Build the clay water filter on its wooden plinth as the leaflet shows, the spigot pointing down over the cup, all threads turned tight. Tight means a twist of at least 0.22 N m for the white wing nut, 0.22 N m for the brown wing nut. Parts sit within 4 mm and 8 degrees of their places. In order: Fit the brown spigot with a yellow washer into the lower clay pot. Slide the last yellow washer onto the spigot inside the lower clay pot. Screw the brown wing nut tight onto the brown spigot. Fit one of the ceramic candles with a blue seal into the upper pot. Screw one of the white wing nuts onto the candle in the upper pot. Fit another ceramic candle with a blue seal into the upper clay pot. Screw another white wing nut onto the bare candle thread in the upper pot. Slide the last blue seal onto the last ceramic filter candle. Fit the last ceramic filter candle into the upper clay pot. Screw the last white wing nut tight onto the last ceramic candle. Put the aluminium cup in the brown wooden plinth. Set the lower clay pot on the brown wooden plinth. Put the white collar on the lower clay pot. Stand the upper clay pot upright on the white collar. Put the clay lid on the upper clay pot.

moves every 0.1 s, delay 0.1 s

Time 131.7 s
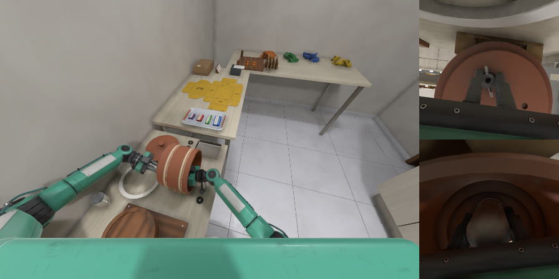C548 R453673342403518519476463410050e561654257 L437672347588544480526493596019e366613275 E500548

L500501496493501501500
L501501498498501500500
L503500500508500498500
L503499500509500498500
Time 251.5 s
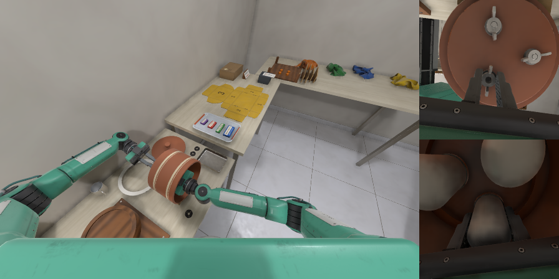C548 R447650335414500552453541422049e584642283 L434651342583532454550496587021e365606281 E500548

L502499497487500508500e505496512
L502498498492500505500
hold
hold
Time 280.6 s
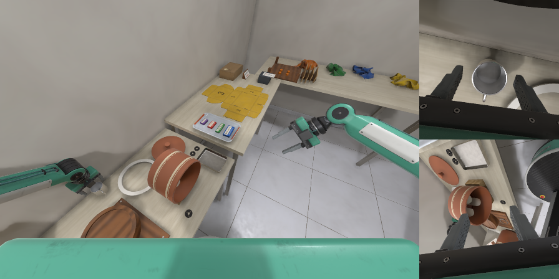C548 R573614345431573501557555439064e657578263 L352674326477596512547501588080e339566249 E500548

L502523499500501500500e503506514
L500518499
L500512499
hold
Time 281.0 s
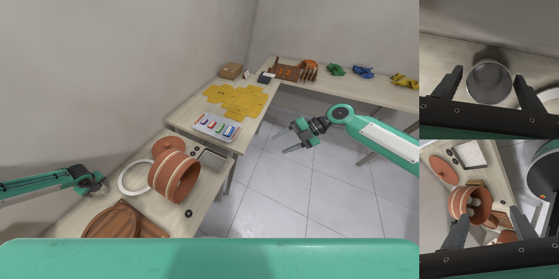C548 R573615345431573501557555438064e657578263 L353685326477597513550500587080e341569254 E500548

L501500499500500500468
hold
hold
hold
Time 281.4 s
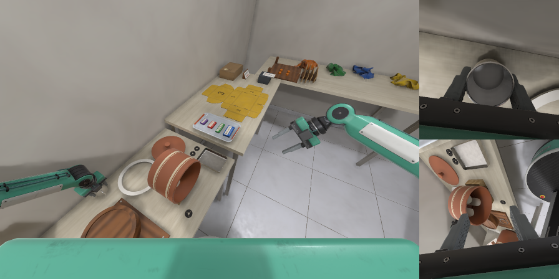C548 R573614345431573501557555439064e657578263 L353686326477597513549500587057e341570255 E500548

L501489500501501500500
L502472500501502500500
L512460502500504500500
L527457507499507500500
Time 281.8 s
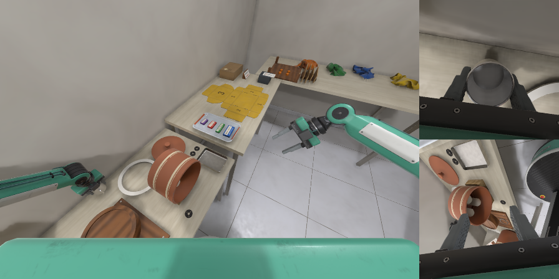C548 R573614345431573501557554438064e657578263 L354681326478596514551500586057e340568252 E500548

L539459511499510500500
L545462512499510500500
L546463513500510500500
L545462512500510499500
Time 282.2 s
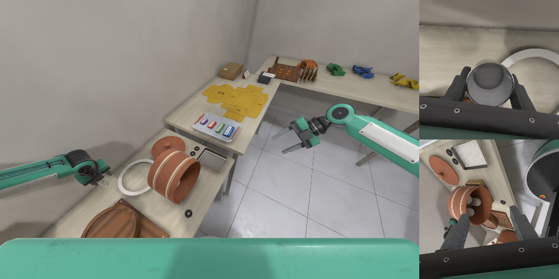C548 R573615345431573501557555438064e656578263 L370661331480597516563501578057e339565251 E500548

L543460512500510499500
L542459512500510500500
L542458512500510500500e506498524
L541458511500510500500e507496526
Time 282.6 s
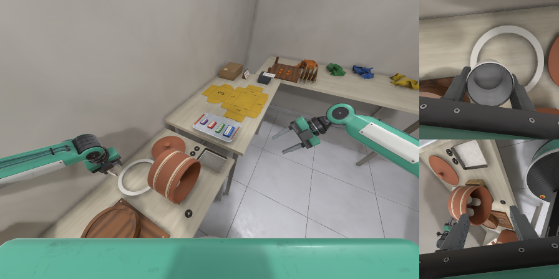C548 R573614345431573501557555439064e657578263 L389644336482597519574500567057e341565257 E500548

L541458511500509500500e507496527
L541459510500509500500e508495529
R500499499 L538462509500509499500
L533466508501508500500
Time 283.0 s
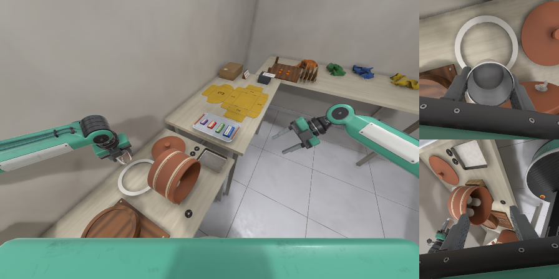C548 R573615345431573501557555438064e656578263 L406627341485597521583500556057e344563268 E500548

L523476505501506500500
L510489502
hold
hold
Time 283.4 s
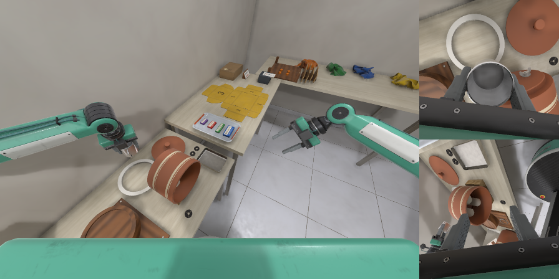C548 R573614345431573501557555439064e656578263 L414619343487596523586500550057e346561275 E500548

hold
hold
hold
B498500505
B494500513
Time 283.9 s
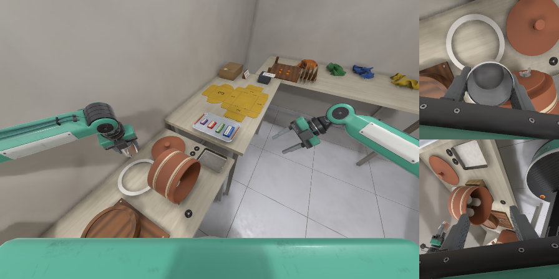C548 R573614345431573501557555438064e656578263 L414619343487596523586500550057e346561275 E500548

B490500523
B485500532
B481501541
B478501548
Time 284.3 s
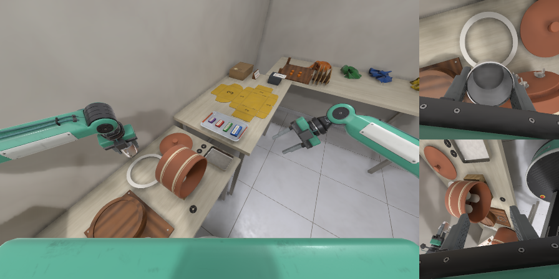C548 R573615344431573501557555438064e656578262 L414619342487596523586500550057e346561274 E500548

B475500557
B471499563
B469499568
B467500574
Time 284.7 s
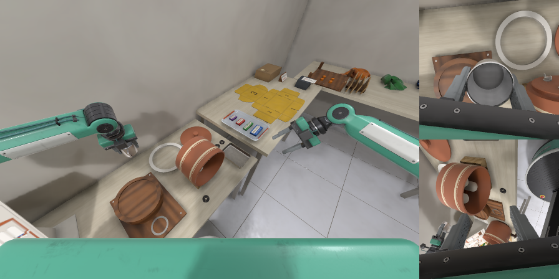C548 R573615344431573501557554438064e658578260 L414619342487597523586500550057e348561280 E500548

B465500577
B463499580
B463499583
B463499582
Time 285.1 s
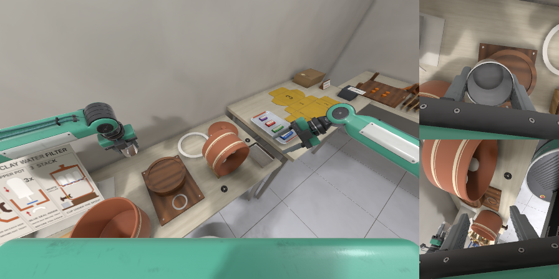C548 R573614344431573501557554438064e658578260 L414619343487597523586500550057e349561281 E500548

B463499582
B464499579
B466499576
B467499574
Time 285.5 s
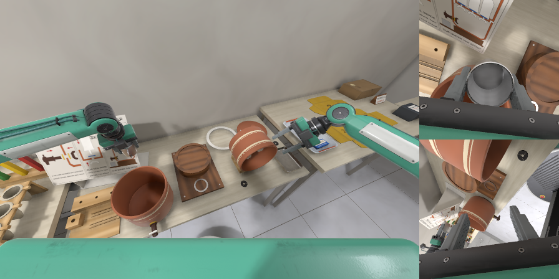C548 R573614345431573501557554439064e657578263 L414619343487596523586499550057e347561275 E500548

B470499568
B472500562
B475500554
B479500546
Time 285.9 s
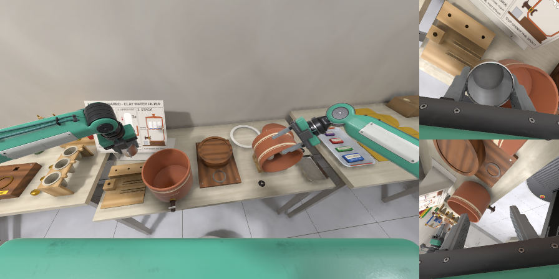C548 R573614345431573501557554439064e658578262 L414619343487596523586500550057e348561280 E500548

B483500539
B487500530
B490500521
B495501511
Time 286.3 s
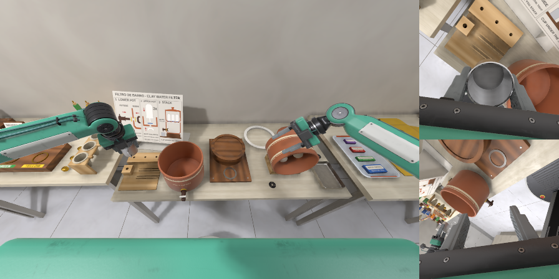C548 R573614345431573501557554439064e657578264 L414619343487596523586500550057e347561276 E500548

hold
hold
hold
hold
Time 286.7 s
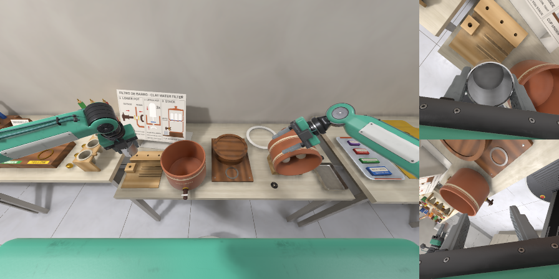C548 R573614345431573501557554438064e656578263 L414619343487596523586500550057e347561275 E500548

L500498497500500500500
hold
hold
hold
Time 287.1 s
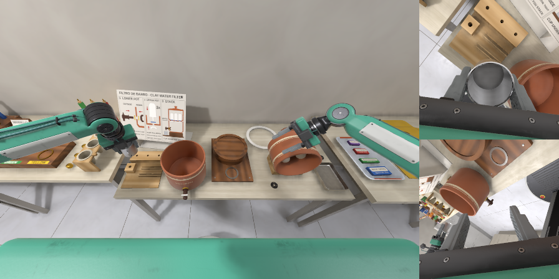C548 R573614345431573501557555439064e656578263 L414619343487597523586500550057e346561275 E500548

L519502502500502500500
L538504505500505500500
L551508508500507500500
L556511508500507500500e531507548
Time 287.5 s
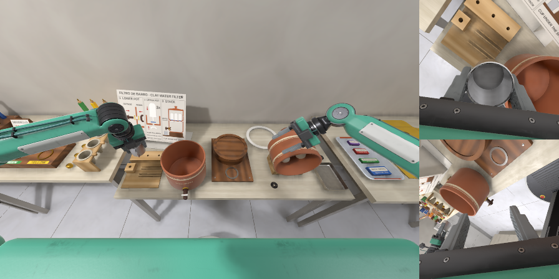C548 R573614345431573501557555439064e657578263 L424620345488597523589500546057e350563282 E500548

L558512507500507500500
L558511507500507499500
L558511506500507499500
L558509506501507499500e545510540
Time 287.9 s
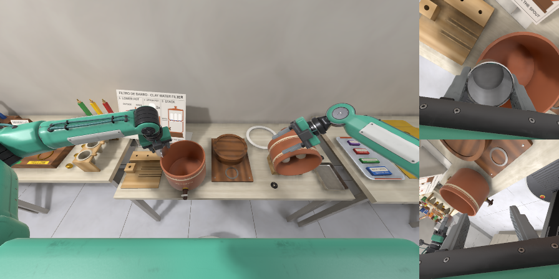C548 R573615344431573501557555439064e656578263 L449626348491597524593500537057e364567302 E500548

L558506506501507499500e547506537
L558503506501507499500
L558504505500507499500
L558506504500507499500
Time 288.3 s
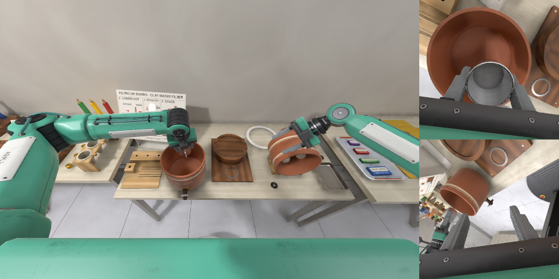C548 R573614344431573501557555439064e656578263 L474629351494597525596499527057e384570318 E500548

L557510503501507499500e553508523
L556515502501507499500e552508519
L551523500500507500500
L547531497500507500500
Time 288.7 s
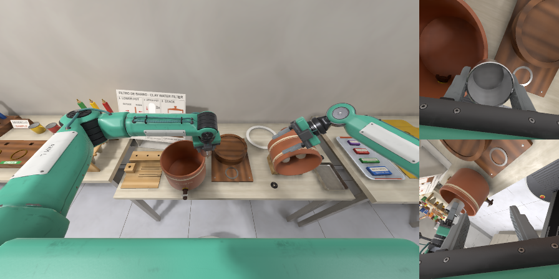C548 R572614344431573501557555438064e656578263 L499634352497597525599499517057e406574328 E500548

L541538496500506500500
L537543496501506500500
L534545497501506500500e536523498
L531546498501505500500e535522496
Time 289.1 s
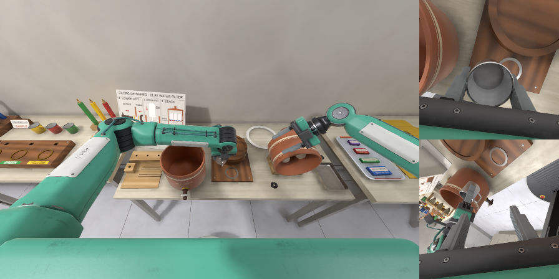C548 R572614344431573501557555439064e656578263 L515649352498597525600500509057e424583330 E500548

L527542500501504500500e532520495
L522535502501503500500
L517526503500502500500
L512518502500502499500
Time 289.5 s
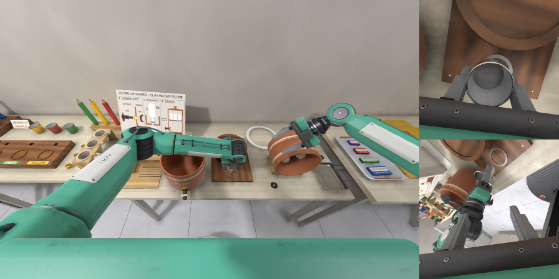C548 R572615344431573501557555438064e656578263 L528667352499597526600500503057e438592328 E500548

L506509501
L501503500
hold
hold
